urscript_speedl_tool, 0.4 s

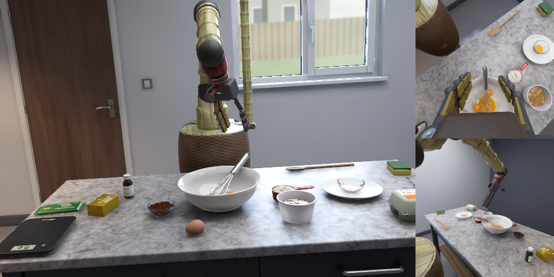R 81 246 1261, 26 90 36, 81 0 -59, 70. Camera 1401, -1 22 98, 100 6 0

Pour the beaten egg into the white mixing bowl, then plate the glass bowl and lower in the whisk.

halt
